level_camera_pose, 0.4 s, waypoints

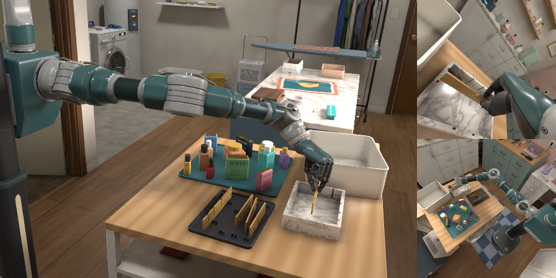R 329 523 980, 0 97 -25, 89 -12 -44, 0, tips 16 39 124, 17 53 125, 6 45 63, -10 43 55, -22 42 50. Base. Camera 618, 2 37 93, 100 -4 0
R582631495500597475589488456000t500500500i500500500m500500500r500500500l500500500 B500500500

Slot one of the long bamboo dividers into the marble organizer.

R582634495499597475589490455000t502511496i501491497m500499500r500499500l501500501
